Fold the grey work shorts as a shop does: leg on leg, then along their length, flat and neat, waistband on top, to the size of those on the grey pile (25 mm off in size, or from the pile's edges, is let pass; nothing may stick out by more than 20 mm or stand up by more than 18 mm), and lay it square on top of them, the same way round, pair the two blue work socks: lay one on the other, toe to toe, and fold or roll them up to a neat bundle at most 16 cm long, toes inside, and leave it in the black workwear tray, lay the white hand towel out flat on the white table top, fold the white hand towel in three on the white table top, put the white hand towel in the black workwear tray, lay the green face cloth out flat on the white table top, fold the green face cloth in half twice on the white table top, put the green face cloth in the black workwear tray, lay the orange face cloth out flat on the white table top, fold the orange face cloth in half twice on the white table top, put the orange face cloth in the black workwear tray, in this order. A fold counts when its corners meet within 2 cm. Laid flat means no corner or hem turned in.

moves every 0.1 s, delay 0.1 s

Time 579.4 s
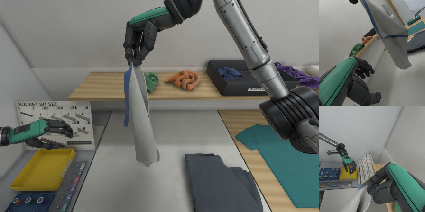C539 R482531337469592477414483548000t516544622i519558625m504555625r488551622l472553609e571549305 L404603327539588526426547452049t515485624i521421625m504421626r488420622l472418610e369537231 E500540

hold
hold
hold
hold
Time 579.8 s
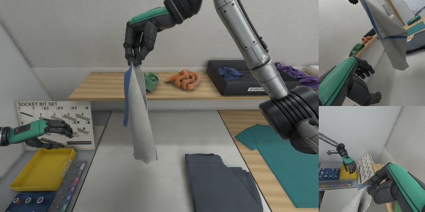C539 R482531337469592477414483548000t516544622i519558625m504555625r488551622l472553609e571549305 L404603327539588526426547452049t515485624i521421625m504421626r488420622l472418610e369537231 E500540

hold
hold
hold
hold
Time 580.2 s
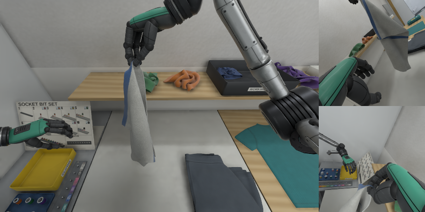C539 R482531337469592477414483548000t516544622i519558625m504555625r488551622l472553609e571549305 L404603327539588526426547452049t515485624i521421625m504421626r488420622l472418610e369537231 E500540

hold
hold
hold
hold
